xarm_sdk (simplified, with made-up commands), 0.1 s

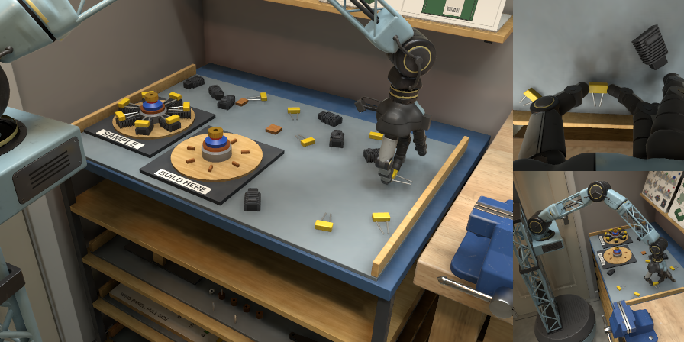R 662 -546 49, 0 0 -100, 99 -12 0, 31, tips 0 -29 176, 30 113 166, 0 25 178, -30 112 167. Camera -413 -760 718, 75 39 -54, 46 -89 0
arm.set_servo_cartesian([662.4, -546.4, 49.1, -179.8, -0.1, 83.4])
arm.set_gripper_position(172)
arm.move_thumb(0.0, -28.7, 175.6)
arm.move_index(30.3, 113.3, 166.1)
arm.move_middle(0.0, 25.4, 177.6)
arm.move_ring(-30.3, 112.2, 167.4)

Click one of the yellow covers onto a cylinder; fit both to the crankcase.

arm.set_servo_cartesian([665.8, -541.7, 84.5, -179.8, -0.1, 86.7])
arm.set_gripper_position(90)
arm.move_thumb(0.0, -21.7, 173.7)
arm.move_index(30.3, 105.3, 171.1)
arm.move_middle(0.0, 15.2, 174.6)
arm.move_ring(-30.3, 108.9, 169.6)
